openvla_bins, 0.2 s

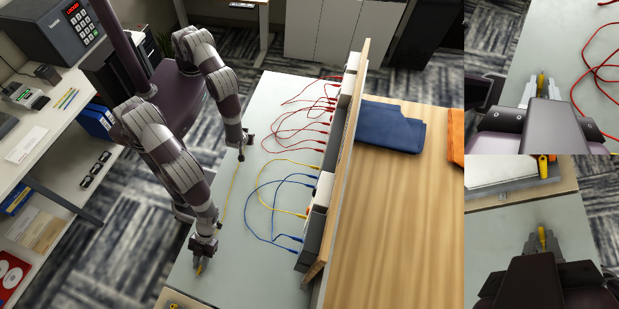R -117 408 962, -15 93 34, -93 -25 28, 23. L 74 -85 1253, 28 -12 95, 95 18 -26, 23. Base. Camera 1031, -12 -54 -84

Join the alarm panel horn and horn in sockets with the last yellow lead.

129 129 130 128 128 128 62 128 129 130 128 128 128 62 128 128 128
